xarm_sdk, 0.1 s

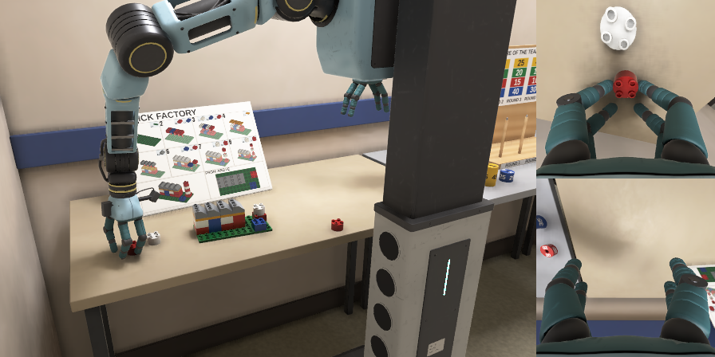R 367 -185 257, 0 0 -100, 0 100 0, 112, tips 19 -66 131, 19 66 131, -19 66 131, -19 -66 131. L 262 563 20, -3 9 -100, -94 -35 0, 29, tips 18 22 131, 19 -23 131, -19 -20 130, -19 20 130. Base. Camera -668 616 510, 85 -39 -35, -42 -91 -2
right.set_servo_cartesian([366.8, -185.3, 256.6, 179.9, 0.0, 180.0])
right.set_gripper_position(850)
right.move_thumb(18.6, -65.8, 131.2)
right.move_index(18.6, 65.7, 131.2)
right.move_middle(-18.6, 65.7, 131.2)
right.move_ring(-18.6, -65.7, 131.2)
left.set_servo_cartesian([261.9, 562.5, 19.8, -180.0, 5.5, -69.4])
left.set_gripper_position(219)
left.move_thumb(18.4, 22.2, 130.6)
left.move_index(18.6, -22.8, 130.7)
left.move_middle(-18.6, -19.6, 130.4)
left.move_ring(-18.6, 19.8, 130.4)
base.move(0.0, 0.0, 0.0)

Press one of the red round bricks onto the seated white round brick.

right.set_servo_cartesian([366.8, -185.4, 256.6, 179.8, 0.0, 180.0])
left.set_servo_cartesian([261.8, 563.0, 20.9, -180.0, 5.5, -69.4])
left.set_gripper_position(100)
left.move_thumb(18.4, 18.8, 129.8)
left.move_index(18.6, -16.7, 128.9)
left.move_middle(-18.6, -15.2, 128.8)
left.move_ring(-18.6, 15.4, 128.7)
base.move(0.0, -0.1, 0.0)
